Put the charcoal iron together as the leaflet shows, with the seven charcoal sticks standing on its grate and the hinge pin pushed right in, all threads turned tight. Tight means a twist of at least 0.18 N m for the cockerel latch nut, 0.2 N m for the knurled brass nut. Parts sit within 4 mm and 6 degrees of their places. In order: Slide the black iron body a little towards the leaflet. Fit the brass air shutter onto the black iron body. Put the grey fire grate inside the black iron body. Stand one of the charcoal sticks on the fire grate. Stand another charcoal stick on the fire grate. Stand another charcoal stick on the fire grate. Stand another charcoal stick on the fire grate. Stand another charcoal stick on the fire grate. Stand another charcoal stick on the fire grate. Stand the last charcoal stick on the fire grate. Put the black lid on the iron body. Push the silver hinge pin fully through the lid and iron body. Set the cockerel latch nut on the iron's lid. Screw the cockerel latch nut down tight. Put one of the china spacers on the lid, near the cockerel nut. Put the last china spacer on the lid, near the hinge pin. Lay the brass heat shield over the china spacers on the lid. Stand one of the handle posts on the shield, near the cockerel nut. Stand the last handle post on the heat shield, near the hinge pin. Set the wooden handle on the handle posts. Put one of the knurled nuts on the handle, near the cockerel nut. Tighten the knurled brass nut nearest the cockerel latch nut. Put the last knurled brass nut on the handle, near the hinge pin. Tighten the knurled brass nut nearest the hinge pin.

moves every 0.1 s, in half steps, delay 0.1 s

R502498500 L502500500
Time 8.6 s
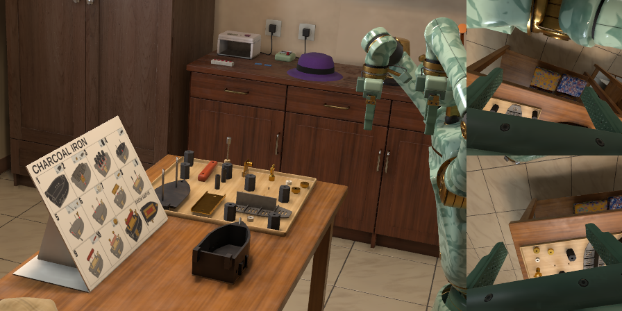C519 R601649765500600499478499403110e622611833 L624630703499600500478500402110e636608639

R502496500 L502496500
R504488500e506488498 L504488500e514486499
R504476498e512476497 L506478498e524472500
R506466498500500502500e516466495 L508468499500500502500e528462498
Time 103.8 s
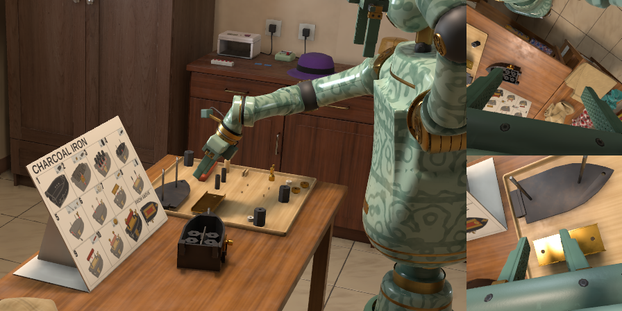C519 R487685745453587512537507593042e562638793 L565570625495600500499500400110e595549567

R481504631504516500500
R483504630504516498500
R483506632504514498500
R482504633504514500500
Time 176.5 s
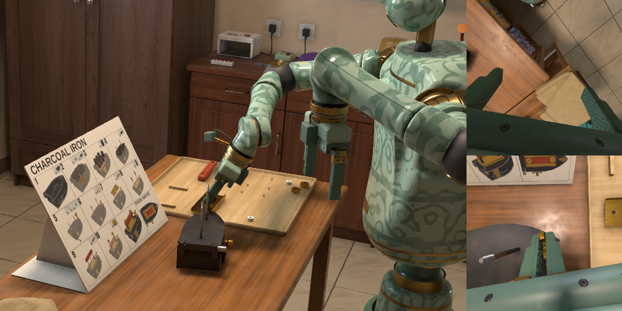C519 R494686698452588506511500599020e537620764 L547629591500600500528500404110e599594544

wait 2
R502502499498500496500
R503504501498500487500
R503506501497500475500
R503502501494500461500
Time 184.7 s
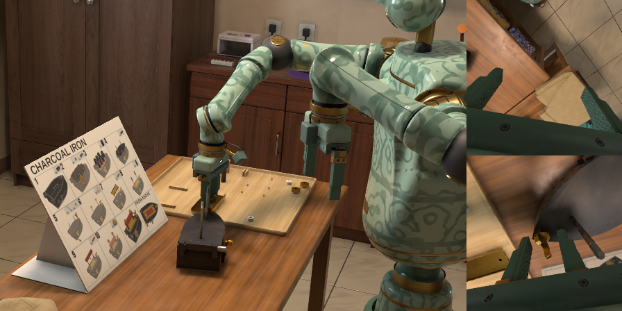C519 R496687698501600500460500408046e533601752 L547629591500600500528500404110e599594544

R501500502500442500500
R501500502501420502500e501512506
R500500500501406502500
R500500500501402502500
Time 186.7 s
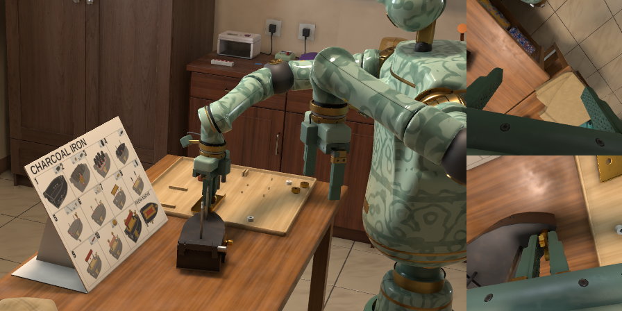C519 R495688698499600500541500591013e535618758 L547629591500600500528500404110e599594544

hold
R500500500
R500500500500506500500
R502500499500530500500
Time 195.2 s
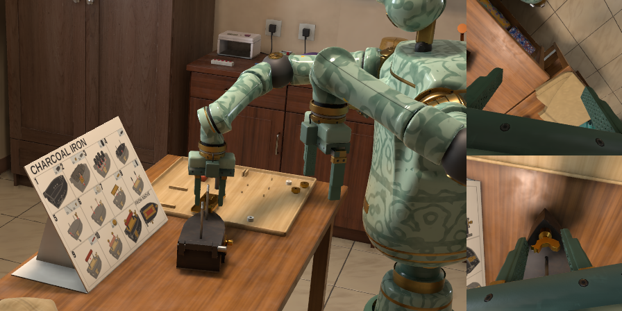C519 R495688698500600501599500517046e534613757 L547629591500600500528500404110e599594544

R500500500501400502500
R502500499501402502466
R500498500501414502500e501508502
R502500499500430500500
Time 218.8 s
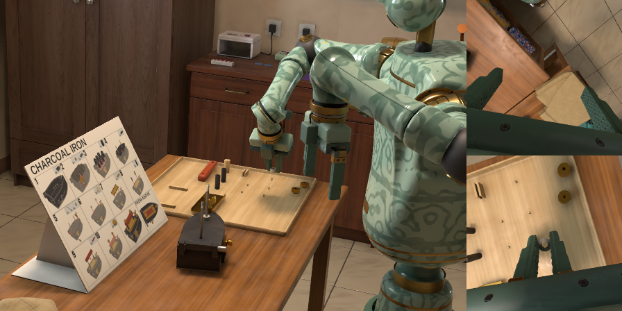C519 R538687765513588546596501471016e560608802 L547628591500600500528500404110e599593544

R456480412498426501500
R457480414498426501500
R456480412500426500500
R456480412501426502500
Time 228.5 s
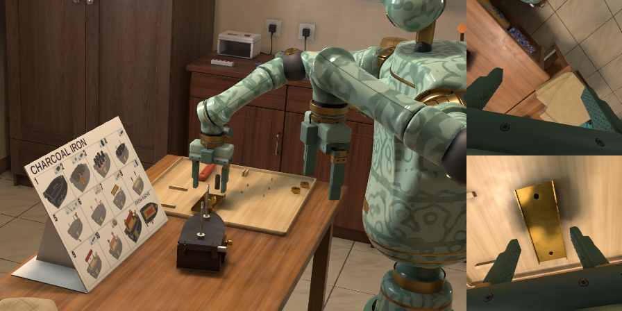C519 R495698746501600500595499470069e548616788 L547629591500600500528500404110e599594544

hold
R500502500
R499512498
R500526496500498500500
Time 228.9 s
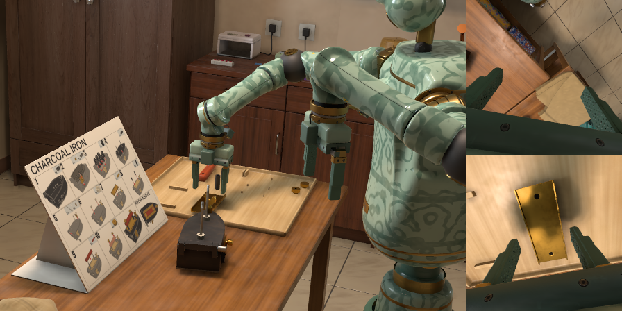C519 R495698746501600501596499471069e548616788 L547628591500600500528500404110e599594544

R501534497
R499536498
R500532500
R502526499
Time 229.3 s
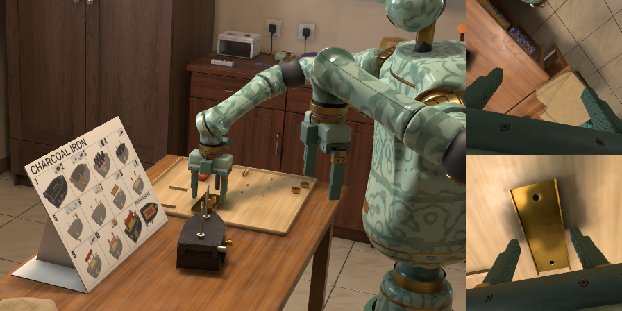C519 R495706746501600500596499471069e548620786 L547628591500600500528500404110e599594544

R501514502
R500504500
hold
R502498499500500500478
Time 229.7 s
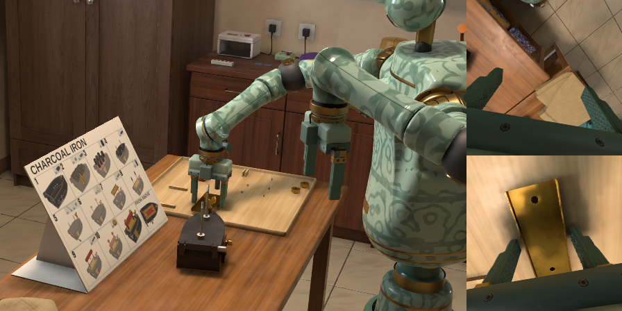C519 R495708746501600500596499471069e548622785 L547628591500600500528500404110e599594544

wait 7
R500498500
hold
hold
R501474497
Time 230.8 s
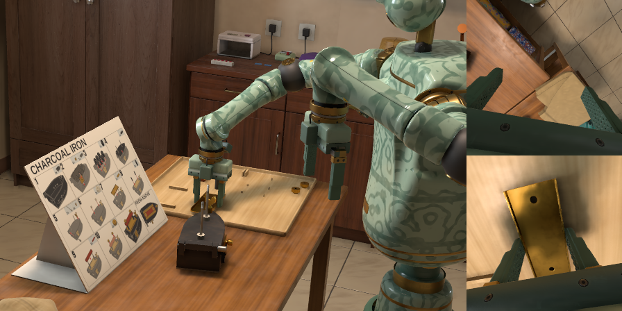C519 R495708746501600500596499471055e548622785 L547629591500600500528500404110e599594544

R498448492
R487426473500498500500
R477416447500496500500
R460426417500494500500
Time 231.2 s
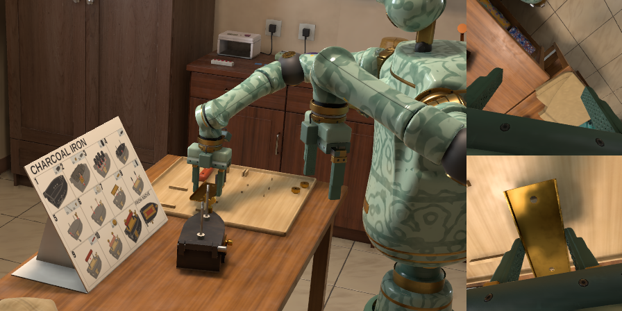C519 R493697742501600500596499472055e547618785 L547628591500600500528500404110e599594544

R452444399500492500500
R451452388500492500500e453480398
R455454388500492500500e460480393
R465450386499492503500e466482392
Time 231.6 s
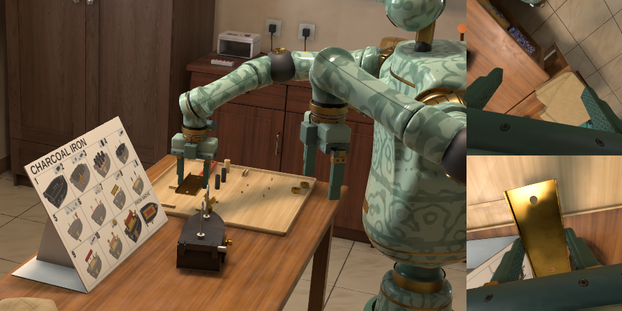C519 R483685720501600501597499478055e538612769 L547628591500600500528500404110e599593544

R476450385499490503500e479484397
R489446384499490503500e487480400
R502448384498490501500e492478400
R511448388498492501500
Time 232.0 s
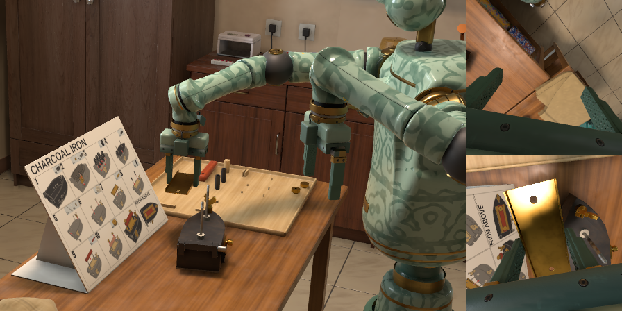C519 R479674695501600500599499485055e533609746 L547629591500600500528500404110e599593544

R516452399500492500500
R516462422500492500500
R511474448
R506486475
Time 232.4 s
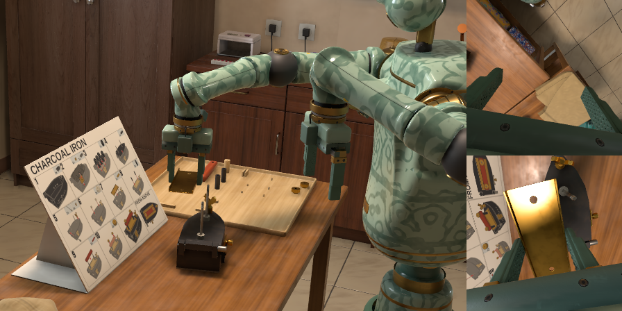C519 R482665676501600500600499490055e534605727 L547629591500600500528500404110e599593544

hold
hold
hold
hold
R503500501
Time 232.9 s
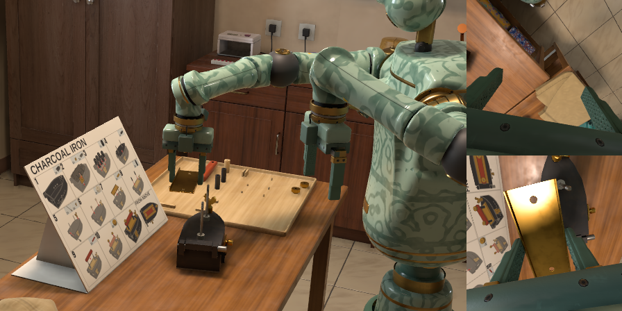C519 R482664674501600500600499490055e534604724 L547629591500600500528500404110e599594544

R515502499500498500500
R530506497499498498500
R540508496
R543510497500500496500
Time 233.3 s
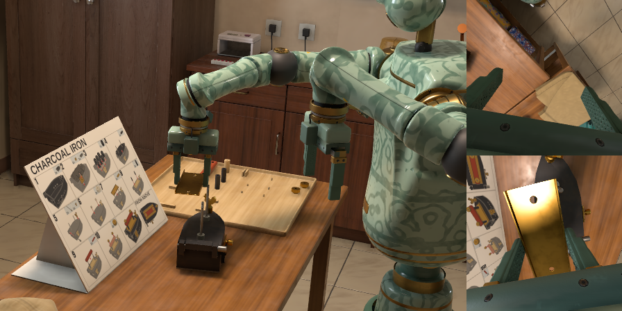C519 R486666674501600500600499491055e534604728 L547629591500600500528500404110e599594544

R540510496
R533508495500498496500
R519508498
R507510501
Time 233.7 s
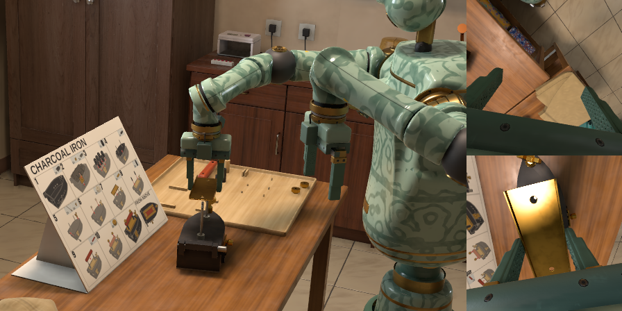C519 R494668673504600500600496492055e533604733 L547629591500600500528500404110e599594544

R501512502
R500510500
R502512499
R502516499
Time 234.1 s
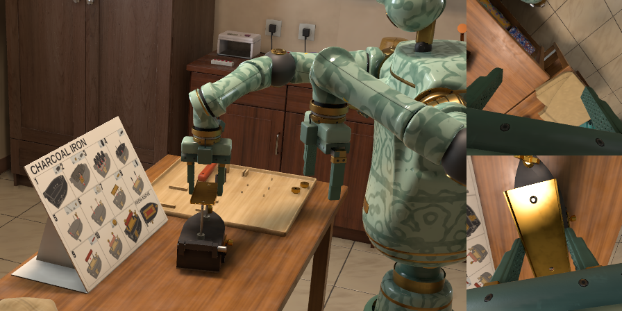C519 R494671673504600500600496492055e533606733 L547629591500600500528500404110e599594544

R500526500
R500532500
R501536502
R501536502
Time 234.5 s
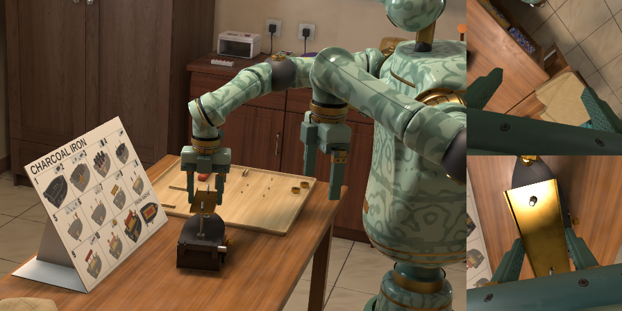C519 R494677673504600500600496492055e533609732 L547629591500600500528500404110e599594544

R501538502
R500536500
R500534500
R500532500
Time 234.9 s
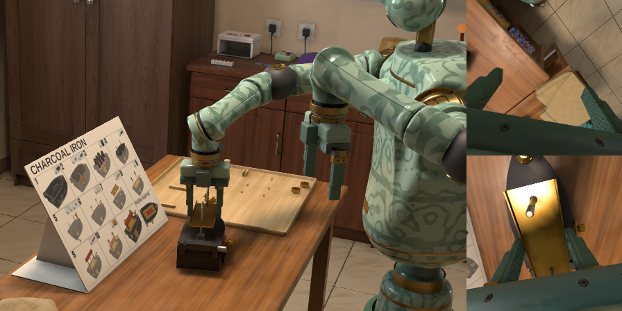C519 R494685673504600500600496492055e534615731 L547629591500600500528500404110e599594544

R502528499
R503520501
R501508502
hold
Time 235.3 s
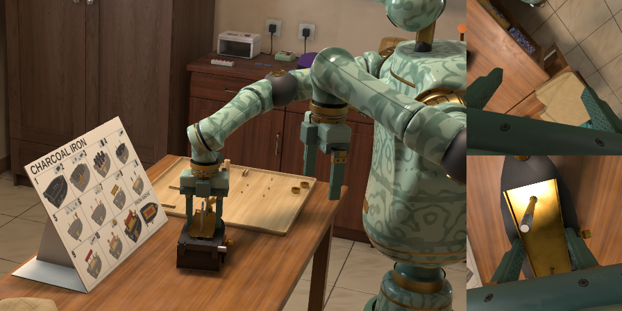C519 R494691673504600500600496492056e535618729 L547629591500600500528500404110e599594544

hold
R500502500500500500513
hold
hold
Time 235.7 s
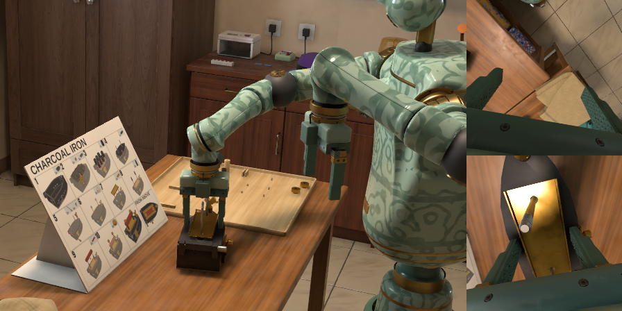C519 R494691673504600500600496492068e535618729 L547629591500600500528500404110e599594544

hold
R501494502
R501476502
R502452499
R502422499
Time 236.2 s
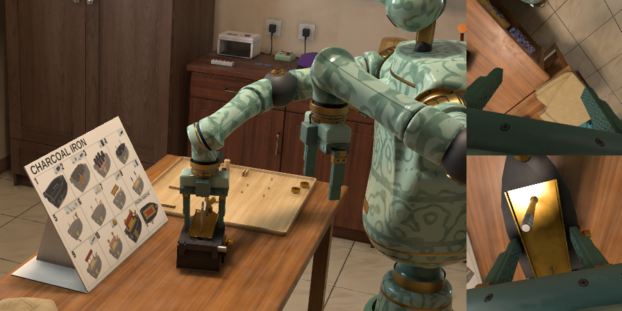C519 R494689673504600500600496492069e534618730 L547629591500600500528500404110e599594544

R503400505
R504398531504492500500
R507414561509482500460e495440555
R509458593513472500500e499464576
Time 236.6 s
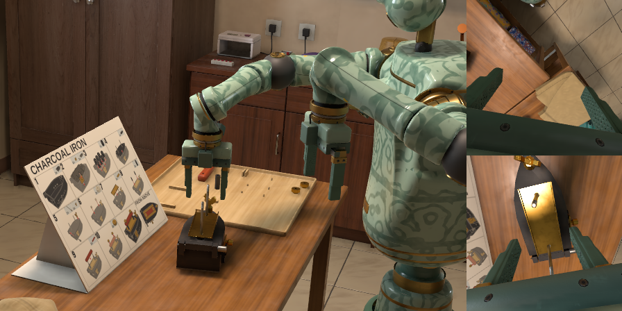C519 R494670675503600501600497494069e533607735 L547629591500600500528500404110e599594544

R510498617516466501500e503488590
R509520629519464502500
R509524631519464502500
R510524628517462503500
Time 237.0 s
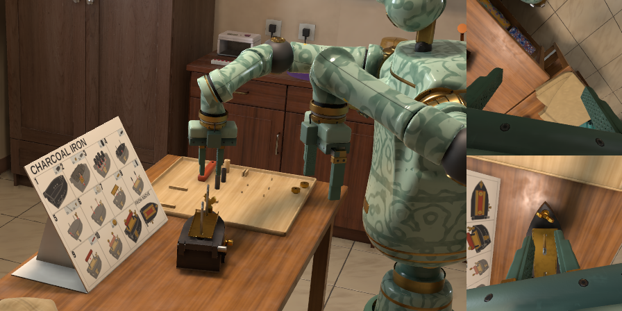C519 R495667698499599512599499517029e533602754 L547628591500600500528500404110e599594544

R509524626518462505500
R509524629519464507500
R508524627517464507500
R507522625516464510500
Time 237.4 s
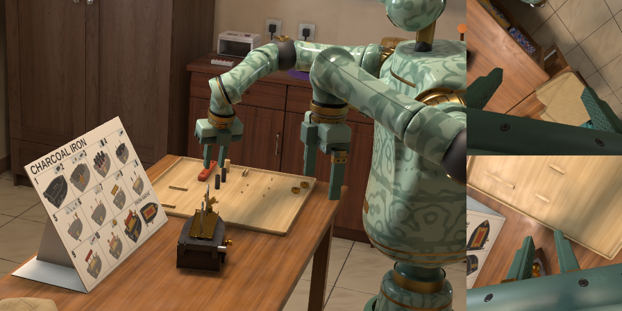C519 R497672725491597523591499543029e539605774 L547629591500600500528500404110e599594544

R507522625516464510500
R507522625514464511500
R505520622513464514500
R504520620513464514500
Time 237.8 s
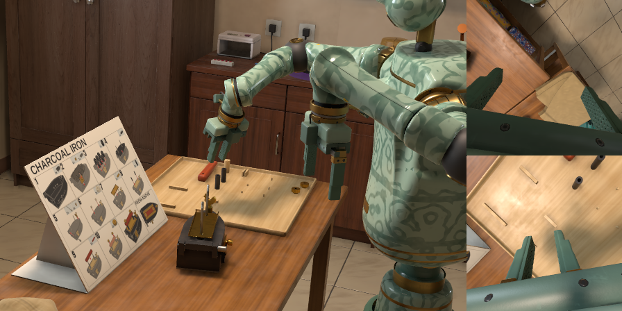C519 R498677752477593528576499565029e553610794 L547629591500600500528500404110e599594544

R504526615513464514500
R505546598511470513500
R504564569507478510500
R502564537504488505500
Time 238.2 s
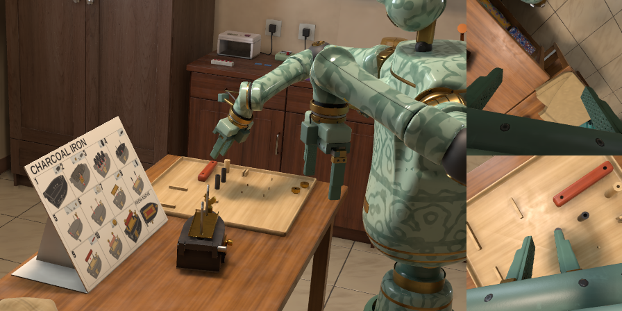C519 R499684776462588528557499582029e571614808 L547628591500600500528500404110e599594544

R502550513
R500526500
hold
hold
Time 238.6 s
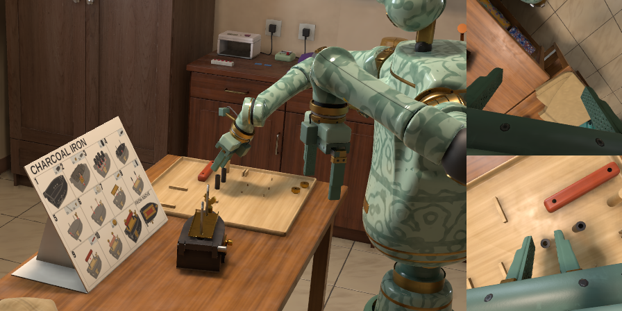C519 R499694781459587527553498585029e573618809 L547629591500600500528500404110e599593544

R499512498497500499500e494498496
R499526498496500497500
R499534498
R501536497499500498500
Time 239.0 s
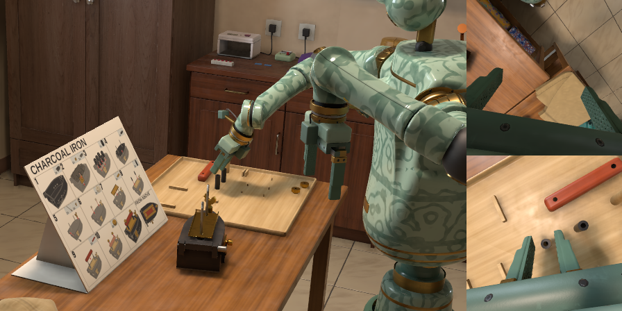C519 R499697781459587526553499585029e572618808 L547628591500600500528500404110e599593544

R502532499
R503524501
R500512500
R500504500
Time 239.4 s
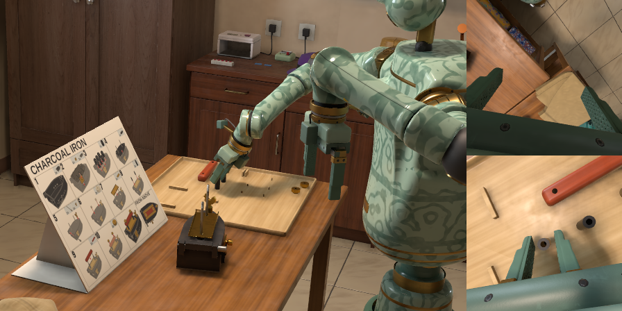C519 R499704780460588526553499585029e571621807 L547629591500600500528500404110e599593544

hold
hold
R502500499500500500479
hold
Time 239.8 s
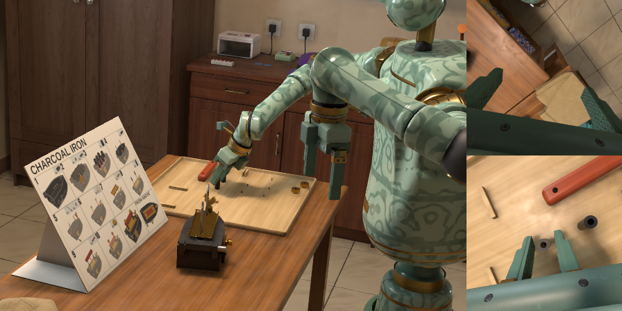C519 R499704780460588526553499585026e571621807 L547628591500600500528500404110e599593544

hold
hold
R500498500500500500494
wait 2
R499474498
R500448491
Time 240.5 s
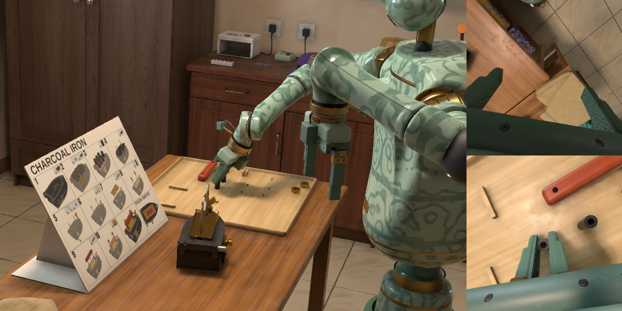C519 R499704780460588526553499585013e571621807 L547629591500600500528500404110e599593544

R501426464500498500500
R501418433500496500500
R501430400500494500500
R500448380499494498500e438488459
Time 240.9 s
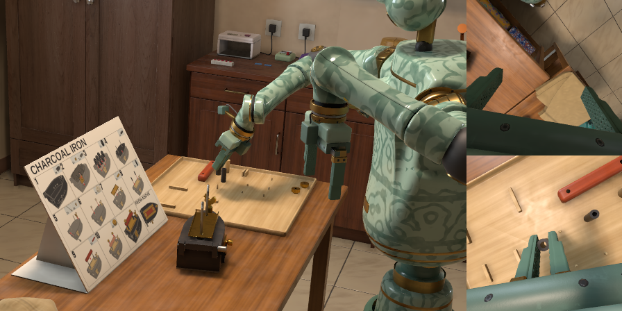C519 R499688770459588525551499586013e570617807 L547628591500600500528500404110e599593544

R499456372499494498500e424486443
R500458369500492500500
R500458369500492500500
R500458371500492500500
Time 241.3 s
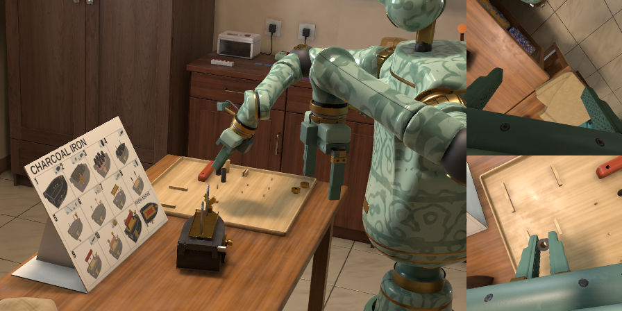C519 R499679743458588523546499589013e556614796 L547629591500600500528500404110e599593544

R500460371500492500500
R500460371500492500500
R499458374498492501500
R499458374498492501500
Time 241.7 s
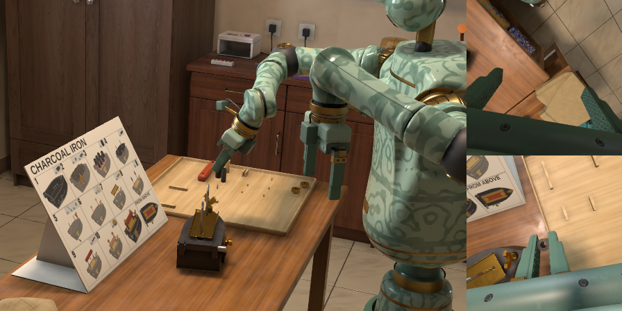C519 R498670715456588520541499591013e541611777 L547629591500600500528500404110e599593544

R501458377498494501500
R500460385500494500500
R502470411500494500500
R501480442498496501500
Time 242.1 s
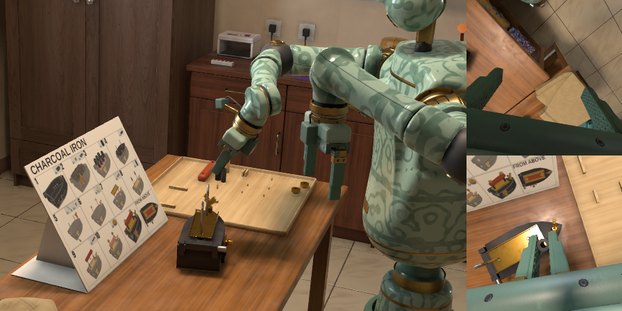C519 R498662690456588518537499593013e533605754 L547629591500600500528500404110e599593544

R500490473
hold
hold
hold
hold
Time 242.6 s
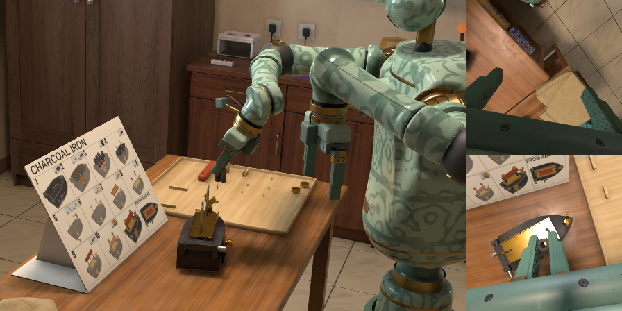C519 R498660685455588517536500593013e533603747 L547629591500600500528500404110e599593544

R498498501
R489502505
R478506510
R475506512503500501500
R478506510
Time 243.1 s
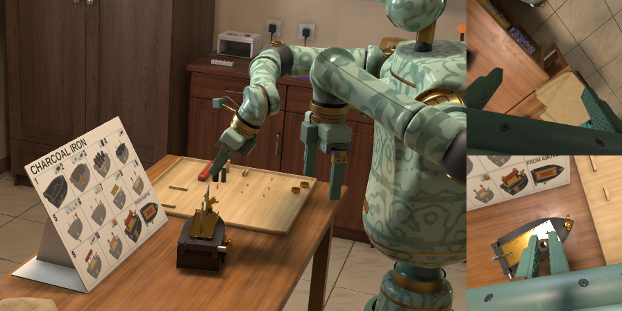C519 R496661686455588517536500593013e533604748 L547629591500600500528500404110e599593544

R487510506
R496512502
R501512502
R501510502
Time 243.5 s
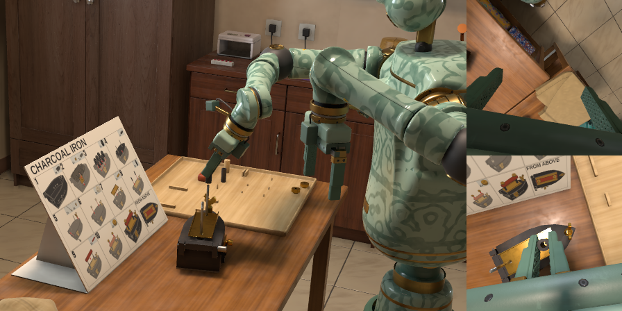C519 R493663687455587518536499593013e533606748 L547629591500600500528500404110e599594544

R500512500
R500518500
R502526499
R502532499
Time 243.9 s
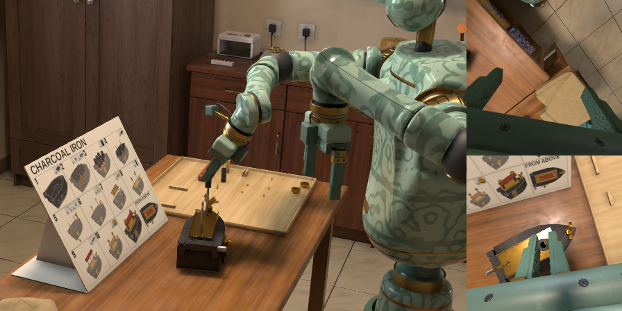C519 R493667687455587518536499593013e533608748 L547629591500600500528500404110e599593544

R503536501
R501536502
R500536500
R500536500
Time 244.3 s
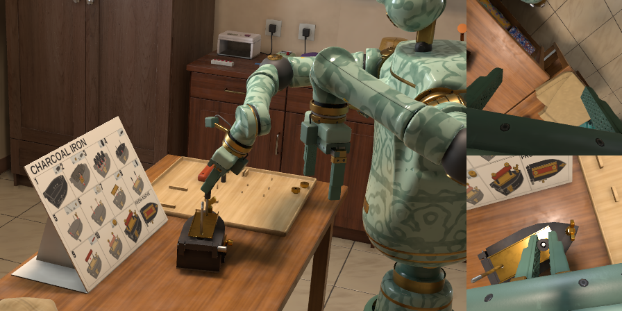C519 R493674687455587518536499593013e533613748 L547629591500600500528500404110e599593544

R500536500
R502534499
R503526501
R501518502
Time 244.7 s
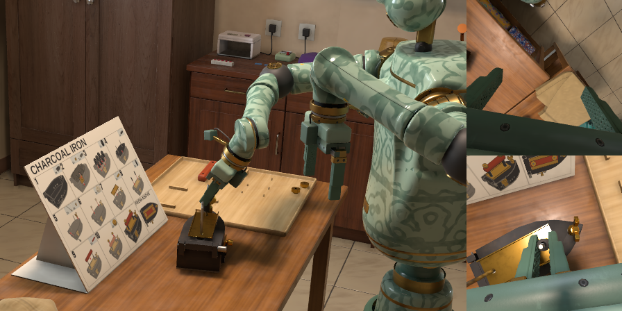C519 R493682687455587518536499593013e534618747 L547629591500600500528500404110e599593544

R501510502
hold
hold
R500500500
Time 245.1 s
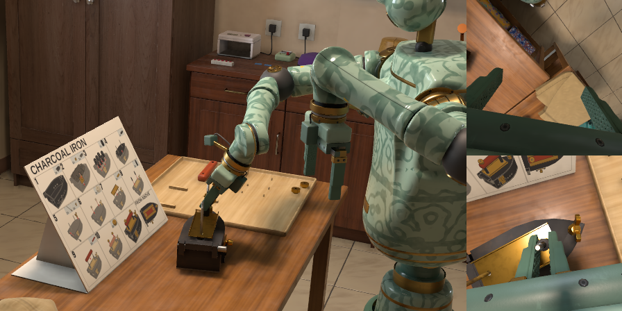C519 R493684687455587518536499593013e534620747 L547628591500600500528500404110e599593544

hold
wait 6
R500500500500500500513
hold
hold
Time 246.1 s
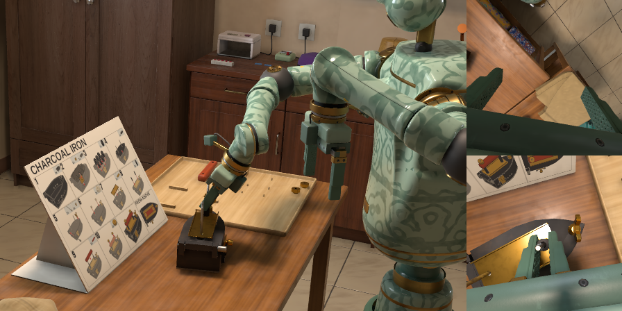C519 R493684687455587518536499593015e534620746 L547629591500600500528500404110e599593544

hold
R503492501
R503474501
R501450502
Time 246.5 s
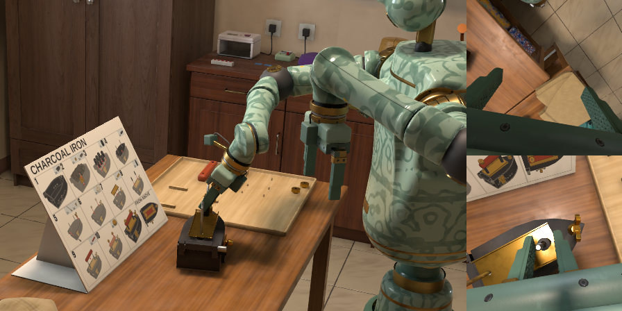C519 R493683687455587518536499593026e534620747 L547629591500600500528500404110e599594544

R502420508
R503406525
R507434565500498500500
R512478603500498500503
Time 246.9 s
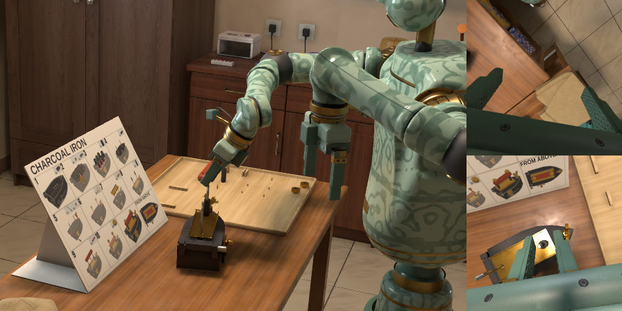C519 R493667691454587518535500594026e533610750 L547629591500600500528500404110e599593544

R512512623500498500500
R511528625502498499500
R513532625502498499500
R514532622
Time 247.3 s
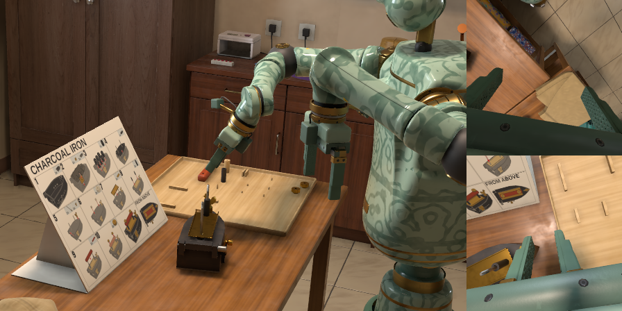C519 R495670716454587517533499594029e539610774 L547629591500600500528500404110e599594544

R514532622502498499500
R512532623
R513532625500498500500
R512530623501498502500
